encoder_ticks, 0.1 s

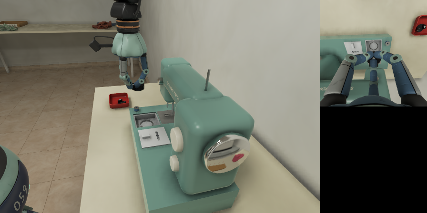R joints -24 13 116 -4 45 -28, 369 169 215, -1 0 -100, 58 81 0, 6, tips 0 -9 146, 8 5 146, -12 7 147. Torso joints 281. Base. Camera 293 -342 447, 27 81 -52, 95 -30 2
1774,2192,3367,2004,2558,1733,6,0,-9,146,8,5,146,-12,7,147,281,0,0,2048

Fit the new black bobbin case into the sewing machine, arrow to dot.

1776,2182,3352,1996,2569,1736,0,-1,-2,142,-1,6,142,3,-3,137,258,0,0,2048
